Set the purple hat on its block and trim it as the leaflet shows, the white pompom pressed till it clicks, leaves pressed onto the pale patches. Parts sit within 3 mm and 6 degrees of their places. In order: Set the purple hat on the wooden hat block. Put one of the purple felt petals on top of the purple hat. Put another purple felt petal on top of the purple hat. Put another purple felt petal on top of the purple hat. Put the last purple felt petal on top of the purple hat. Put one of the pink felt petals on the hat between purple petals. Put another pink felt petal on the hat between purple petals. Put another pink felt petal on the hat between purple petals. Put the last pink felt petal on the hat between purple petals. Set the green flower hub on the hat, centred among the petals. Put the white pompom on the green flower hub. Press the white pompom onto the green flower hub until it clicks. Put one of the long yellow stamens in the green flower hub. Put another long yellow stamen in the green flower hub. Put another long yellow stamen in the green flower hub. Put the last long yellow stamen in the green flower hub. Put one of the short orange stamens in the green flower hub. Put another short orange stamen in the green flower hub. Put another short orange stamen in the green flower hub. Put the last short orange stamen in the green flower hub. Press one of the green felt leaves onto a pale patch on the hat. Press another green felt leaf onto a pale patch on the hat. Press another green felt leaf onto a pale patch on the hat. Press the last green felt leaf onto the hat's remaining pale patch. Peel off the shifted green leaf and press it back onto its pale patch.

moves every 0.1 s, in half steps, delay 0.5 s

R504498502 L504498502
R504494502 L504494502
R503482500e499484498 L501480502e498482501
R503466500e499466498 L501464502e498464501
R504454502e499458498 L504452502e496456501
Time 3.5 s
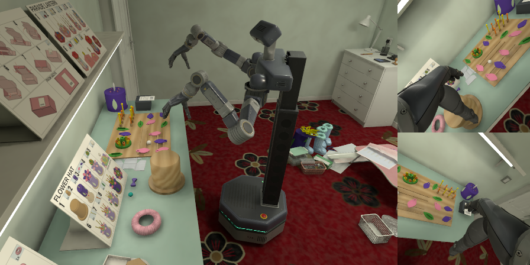C531 R472626657500600500402500520096t515488623i521606624m504606625r487607622l472604602e539612708 L476651538500600500598500480096t515512623i521394624m504394625r487393622l472396602e549650498

R504450502e499458496 L504448502e494454502
R504456502e498460497 L502456503e496458501
R502458503e499462498 L501460502e498460501
R502460503e500462500 L503460500e498462501
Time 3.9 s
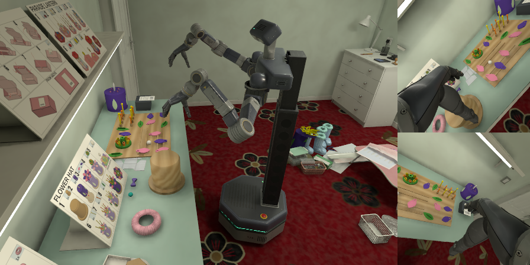C531 R472623657500600500402500520096t515488623i521606624m504606625r487607622l472604602e539611708 L476648538500600500598500480096t515512623i521394624m504394625r487393622l472396602e549648498

R504462502e500462500 L504460502e498464501
R504468502e500466503 L504468502e500468500
R502482503e498478504 L504482502e503478500
hold
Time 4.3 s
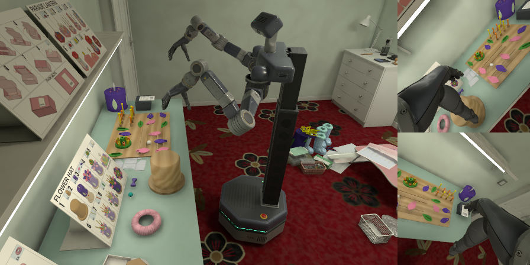C531 R473612657500600500402500520096t515488623i521606624m504606625r487607622l472604602e539599708 L476636539500600500598500480096t515512623i521394624m504394625r487393622l472396602e549636498

R503500500 L501498502
hold
hold
hold
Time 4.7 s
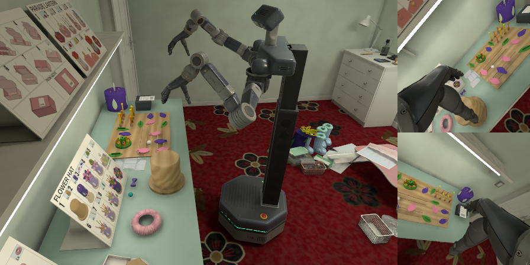C531 R473606657500600500402500520096t515488623i521606624m504606625r487607622l472604602e539592708 L476630538500600500598500480096t515512623i521394624m504394625r487393622l472396602e549630498

Re491514494
Re483528490
Re479534485
Re479536485
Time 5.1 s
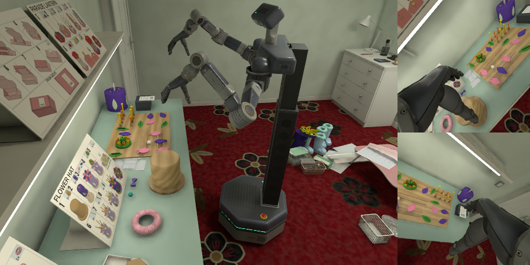C531 R472606657500600500402500520096t515488623i521606624m504606625r487607622l472604602e539591708 L476630538500600500598500480096t515512623i521394624m504394625r487393622l472396602e549629498

hold
hold
hold
hold
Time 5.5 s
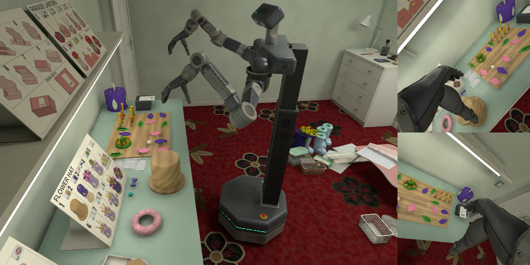C531 R473606657500600500402500520096t515488623i521606624m504606625r487607622l472604602e536596707 L476630538500600500598500480096t515512623i521394624m504394625r487393622l472396602e549629498

R502498503
B501500501
B505497507
B512492519
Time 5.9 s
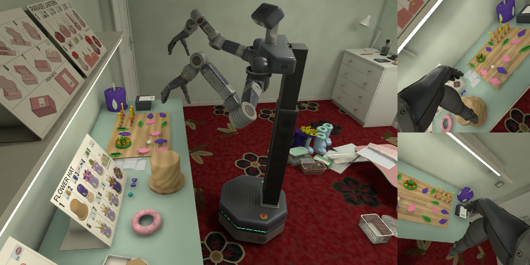C531 R473606657500600500402500520096t515488623i521606624m504606625r487607622l472604602e535599706 L476630538500600500598500480096t515512623i521394624m504394625r487393622l472396602e549629498

B522486534
B531481546
B537477556
B542475563
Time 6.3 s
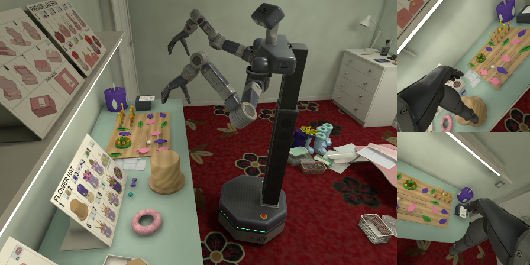C531 R472605656500600500402500519096t515488623i521606624m504606625r487607622l472604602e533599706 L476630538500600500598500481096t515512623i521394624m504394625r487393622l472396602e550629498

B546473569
B548473572
B548473572
B546474568
